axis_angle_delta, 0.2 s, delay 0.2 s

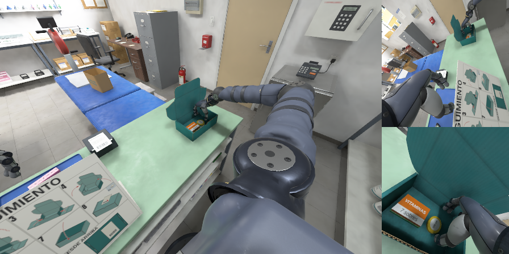R 473 -604 71, 0 -4 -100, 100 -8 0, 66, tips 15 7 125, 24 87 125, 6 87 126, -10 40 66, -21 39 59. L 483 113 331, 0 0 -100, -50 86 0, 42, tips 15 -18 124, 24 -75 125, 7 -75 125, -10 -41 66, -21 -39 60. Base. Head -50 44. Camera 103 -63 603, 46 -55 -70, -77 -64 0

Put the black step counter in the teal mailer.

right position: -3.0 5.5 6.8; rotation: 0.19 0.21 0.96 5.2; thumb: 0.0 -0.1 0.0; index: 0.0 0.1 0.0; middle: 0.0 0.0 0.0; ring: 0.0 0.0 0.0; little: 0.1 0.0 -0.1
left position: 0.0 0.0 0.0; gripper: 4.2; thumb: 0.0 0.0 0.1; index: 0.0 0.0 0.0; middle: 0.0 0.0 0.1; little: -0.1 0.0 -0.1
base: 0.0 0.0 0.0
head: 0.1 0.0
